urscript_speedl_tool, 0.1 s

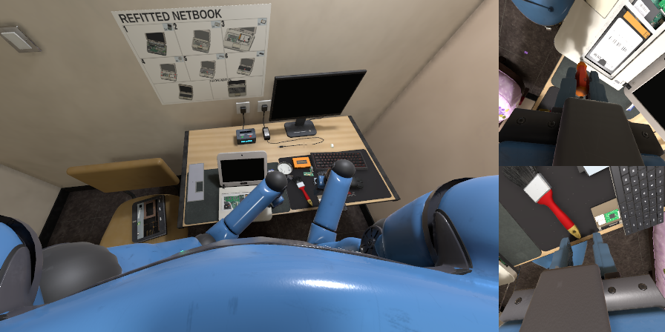R 336 759 290, -1 100 -1, 99 1 -10, 32. L 91 751 239, 0 100 0, -49 0 87, 20. Base. Head -5 60. Camera 1614, 0 87 50, 100 0 0

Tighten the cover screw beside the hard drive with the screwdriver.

speedl(in_tool([0.000, 0.000, 0.000, 0.00, 0.00, 0.00]), a=5) # right
rq_move(167) # right
speedl(in_tool([0.000, 0.000, 0.000, 0.00, 0.00, 0.00]), a=5) # left
rq_move(255) # left
set_base([0.000, 0.000, 0.00])
set_head([0.00, 0.00])
